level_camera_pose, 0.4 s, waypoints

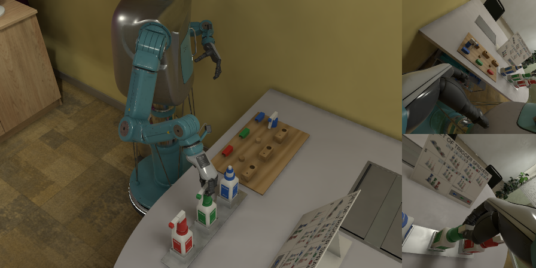R 14 1055 855, 0 100 0, 53 0 -85, 8, tips 8 34 123, 20 53 124, 3 61 126. L 17 1097 1598, -46 22 -86, -77 -58 27, 96, tips 15 12 123, 21 -106 124, 4 -106 125. Base. Camera 1281, -1 69 72, 100 1 0
R503764464500600500553500415008t500500500i500500500m500500500 L504774650454522414423442527096t500500500i500500500m500500500 B500500500

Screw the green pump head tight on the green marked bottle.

R503764463501600500528500404000t515534484i500483492m501484493 L504774649
